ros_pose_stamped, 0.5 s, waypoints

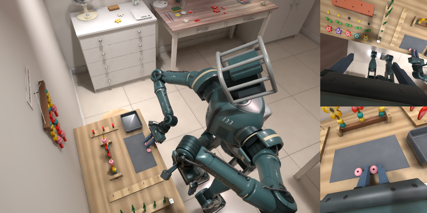R 419 -183 18, 71 -1 -70, -2 -100 -1, 22. L 415 206 369, 0 0 -100, 0 -100 0, 110. Base. Camera 633 484 1165, -27 -59 -76, -91 40 0
right_pose: {position: {x: 0.4187, y: -0.1827, z: 0.0178}, orientation: {x: -0.923, y: 0.011, z: -0.385, w: 0.001}}
right_gripper: {position: 0.0223}
left_pose: {position: {x: 0.4153, y: 0.2064, z: 0.3686}, orientation: {x: -1.000, y: -0.001, z: 0.001, w: 0.001}}
left_gripper: {position: 0.1100}
base: {forward: 0.0000, left: 0.0000, turn_left: 0.000}

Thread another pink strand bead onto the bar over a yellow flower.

right_pose: {position: {x: 0.4436, y: -0.1913, z: 0.0634}, orientation: {x: -0.924, y: 0.011, z: -0.382, w: 0.002}}
right_gripper: {position: 0.0165}
left_pose: {position: {x: 0.4160, y: 0.2064, z: 0.3684}, orientation: {x: -1.000, y: -0.001, z: 0.001, w: 0.001}}
base: {forward: -0.0002, left: 0.0001, turn_left: 0.000}
